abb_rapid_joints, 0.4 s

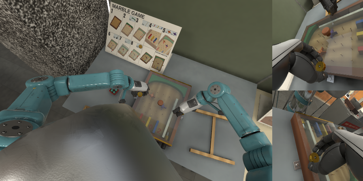R joints 56 28 -69 71 96 -82 -96, 416 -133 73, 0 1 -100, -64 77 0, 29, tips 15 25 124, 24 69 125, 6 69 125. L joints 40 41 -65 106 44 -51 9, 418 111 72, -1 1 -100, -64 77 1, 29, tips 16 -24 125, 24 -69 126, 6 -69 125. Torso joints 395. Base. Camera 138 16 808, 37 15 -92, 41 -91 1
T_ROB_R: MoveAbsJ [55.5,28.3,-69.4,71.3,96.0,-81.6,-96.4], vmax, fine, tool0;
T_ROB_R: g_MoveTo 29.0;
T_ROB_R: Set_thumb [14.9,24.8,123.9];
T_ROB_R: Set_index [23.7,68.6,125.3];
T_ROB_R: Set_middle [6.1,69.0,125.0];
T_ROB_L: MoveAbsJ [39.6,41.2,-65.1,106.0,44.1,-50.6,9.0], vmax, fine, tool0;
T_ROB_L: g_MoveTo 29.3;
T_ROB_L: Set_thumb [15.8,-24.3,124.9];
T_ROB_L: Set_index [23.6,-68.6,125.5];
T_ROB_L: Set_middle [6.3,-68.8,125.1];
Set_torso [395.3];
Set_base [0.0,0.0,0.0];

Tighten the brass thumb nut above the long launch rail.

T_ROB_R: MoveAbsJ [63.4,13.4,-79.3,55.2,89.3,-102.5,-135.3], vmax, fine, tool0;
T_ROB_R: g_MoveTo 29.2;
T_ROB_R: Set_thumb [14.3,24.1,124.0];
T_ROB_R: Set_index [23.6,68.5,125.3];
T_ROB_R: Set_middle [6.1,68.3,124.8];
T_ROB_L: MoveAbsJ [25.2,27.8,-55.0,112.2,3.2,-79.4,56.7], vmax, fine, tool0;
T_ROB_L: g_MoveTo 29.4;
T_ROB_L: Set_thumb [15.6,-24.5,124.9];
T_ROB_L: Set_middle [6.3,-68.2,125.0];
Set_base [0.0,0.1,0.0];
